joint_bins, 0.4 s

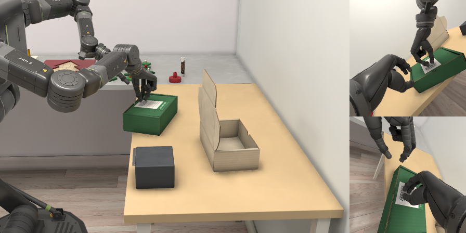R joints 68 19 -71 87 62 -62 7, 511 43 895, 0 0 -100, 55 84 0, 5, tips 15 37 125, 24 57 125, 6 57 125, -10 40 66, -21 39 60. L joints 96 58 -124 130 -13 -49 107, 464 143 936, 48 -23 -84, -79 30 -53, 24, tips 15 -27 124, 24 -67 125, 6 -66 125, -10 -40 66, -22 -39 60. Torso joints 298. Base. Camera 579 -1414 1455, 4 92 -40, 100 -4 1

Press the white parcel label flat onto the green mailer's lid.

125 128 127 127 126 131 127 13 128 128 128 128 128 128 128 128 128 128 128 128 128 128 128 128 128 128 128 128 128 128 64 128 128 128 128 128 128 128 128 128 128 128 128 128 128 128 128 128 128 128
